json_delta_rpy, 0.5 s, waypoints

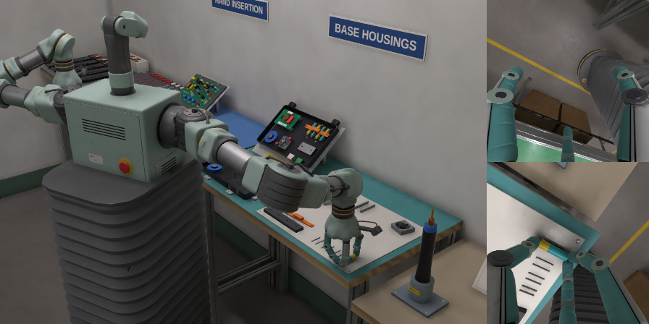R 142 -603 803, 4 -2 -100, -91 42 -4, 34, tips 0 -57 148, 7 5 147, -8 5 147. L 219 420 1041, 0 0 -100, 56 -83 0, 142, tips 0 82 147, 71 -41 147, -71 -41 147. Base. Camera -1076 -988 1711, 78 44 -44, 48 -88 -2

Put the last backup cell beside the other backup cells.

{"right": {"position": {"x": 31.6, "y": 34.9, "z": 48.4}, "rotation": {"roll": -0.4, "pitch": 0.7, "yaw": 14.4}, "grip": 0.14, "thumb": {"thumb_x": 0.0, "thumb_y": 3.5, "thumb_z": 0.9}, "index": {"index_x": -1.3, "index_y": -2.8, "index_z": -0.7}, "middle": {"middle_x": 1.3, "middle_y": -3.0, "middle_z": -1.0}}, "left": {"position": {"x": -0.1, "y": 0.4, "z": -0.2}, "rotation": {"roll": 0.1, "pitch": 0.1, "yaw": -0.2}}, "base": {"forward": 0.0, "left": -0.1, "turn_left": -0.1}}
